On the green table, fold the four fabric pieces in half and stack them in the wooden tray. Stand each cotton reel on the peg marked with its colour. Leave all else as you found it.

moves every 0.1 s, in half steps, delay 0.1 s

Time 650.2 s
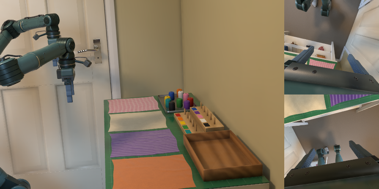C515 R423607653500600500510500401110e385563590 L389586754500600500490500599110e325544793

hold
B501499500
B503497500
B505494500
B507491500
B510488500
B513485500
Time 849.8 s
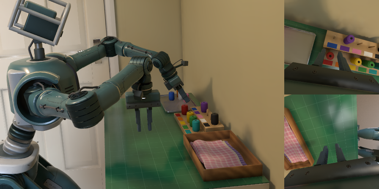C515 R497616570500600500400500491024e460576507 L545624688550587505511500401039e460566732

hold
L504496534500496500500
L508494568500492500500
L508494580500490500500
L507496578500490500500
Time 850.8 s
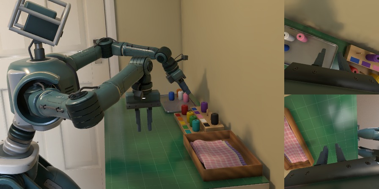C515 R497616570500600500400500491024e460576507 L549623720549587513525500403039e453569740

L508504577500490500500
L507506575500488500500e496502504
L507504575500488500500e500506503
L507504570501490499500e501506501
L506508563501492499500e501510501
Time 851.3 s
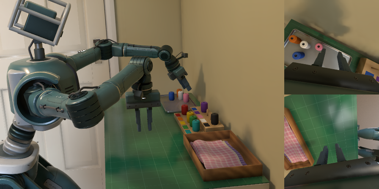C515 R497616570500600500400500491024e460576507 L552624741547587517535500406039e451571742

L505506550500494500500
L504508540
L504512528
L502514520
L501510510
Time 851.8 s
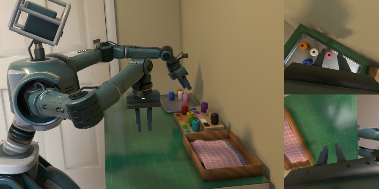C515 R497616570500600500400500491024e460576507 L553627751546587518538499407039e452574742

hold
hold
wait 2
L500510500
L501520499
L501524499
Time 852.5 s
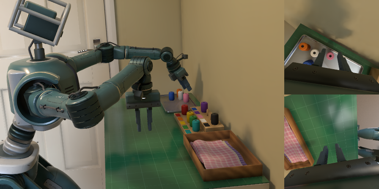C515 R497616570500600500400500491024e460576507 L553628751546587518538500407039e452575742

L500522500
L500522500
L500524500
L500524500
L500522500
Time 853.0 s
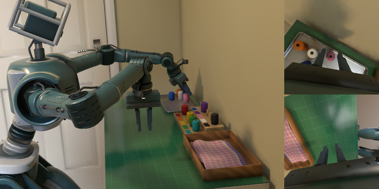C515 R497616570500600500400500491024e460576507 L553636751546587518538500407039e453578742

L500524500
L500524500
L500514500
hold
hold
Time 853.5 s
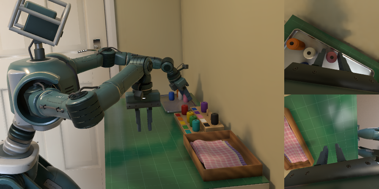C515 R497616570500600500400500491024e460576507 L553641751546587518538499407039e454580741

L500500500500500500461
hold
hold
hold
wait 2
L500486500
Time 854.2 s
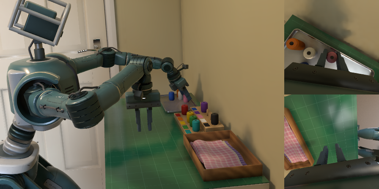C515 R497616570500600500400500491024e460576507 L553641751546587518538499407029e454580741

L500472500e497480500
L500464500
L500464500
L500464497
L500462494
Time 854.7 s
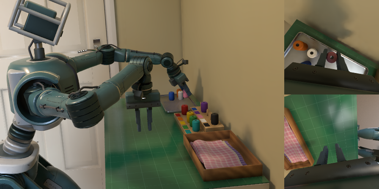C515 R498616570500600500400500491024e460576507 L553633751546587518538500407029e453576742

L503462492
L503466489
L504474480500502500500
L504478469500504500500
L508480455500504500500
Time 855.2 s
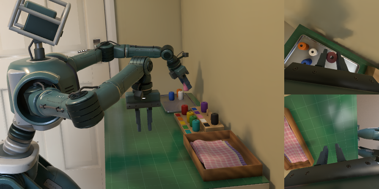C515 R497616570500600500400500491024e460576507 L554624748547587518537499407029e453573741

L511482444501506501500
L513484434500506500500e514482482
L513484423500506500500
L513486417500508500500
L515488416500508500500
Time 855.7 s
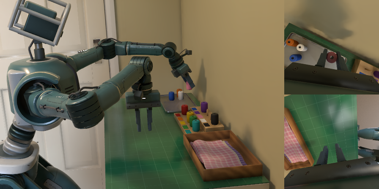C515 R497616570500600500400500491024e460576507 L557619729547587516531500405029e457569736

L515490413500508500500
L515492413500508500500e526486466
L515494419500506500500e524486464
L513496420500506500500e524492464
L513500423500508500500e524498464
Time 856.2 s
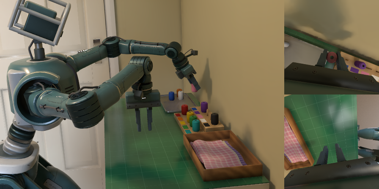C515 R497616570500600500400500491024e460576507 L560617705549586513525500403029e464566726

L513500423500508500500e524498461
L515500419499508499500e526498457
L514502414499508499500e527500453
L513502417500508500500e526500449
L513502417500508500500
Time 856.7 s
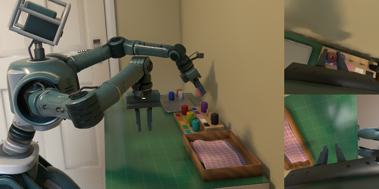C515 R497616570500600500400500491024e460576507 L563617683550586509517500402029e471566713

L512502424500508500500
L513504434500508500500
L511504449
L506506462499502499500
L504508475
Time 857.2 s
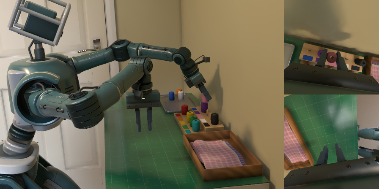C515 R498616570500600500400500491024e460576507 L566618665550587506512500401029e476568702

L502512485
L502518490
L500522494
L500514497
hold
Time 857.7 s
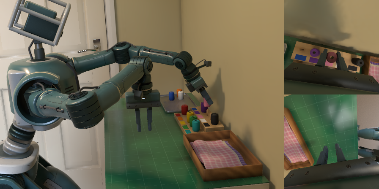C515 R498616570500600500400500491024e460576507 L567623661550586505511500401029e477570700

hold
hold
L501502501
L503506503
L501508501
L500508500
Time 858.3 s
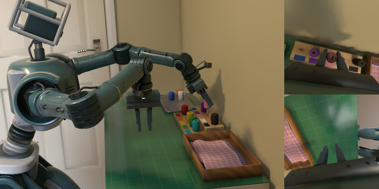C515 R497616570500600500400500491024e460576507 L567623661550586505511500401029e477571700

L500510500
L500510500
L500510500
L500508500
hold
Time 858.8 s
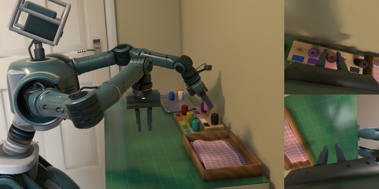C515 R497616570500600500400500491024e460576507 L567626661550586505511499401029e477572700

L500502500
hold
hold
L500506500e502496496
L500512500
L500516500
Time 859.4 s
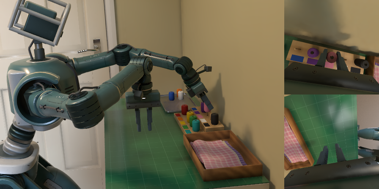C515 R497616570500600500400500491024e460577507 L567627661550586505511500401029e477572700

L500518500
L500516500
L500514500
L500510500
hold
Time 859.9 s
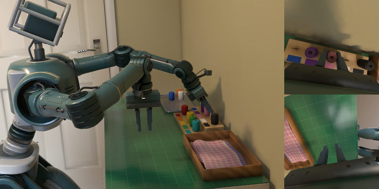C515 R497616570500600500400500491024e460576507 L567631661550586505511500401029e477574700

hold
L500500500501500501511
hold
hold
hold
hold
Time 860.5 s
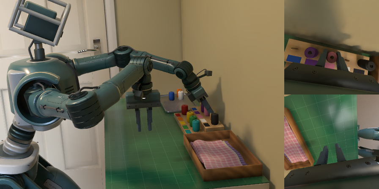C515 R497616570500600500400500491024e460576507 L567632661550587506511500401029e477574700

hold
hold
hold
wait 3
L500494500
L500486500
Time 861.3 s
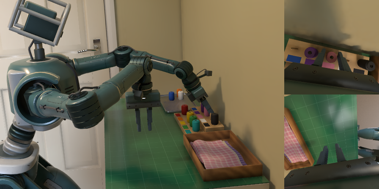C515 R497616570500600500400500491024e460576507 L567631661550587506511500401040e477574700

L500476500
L500472500
L501470501
L501468501
L500466500
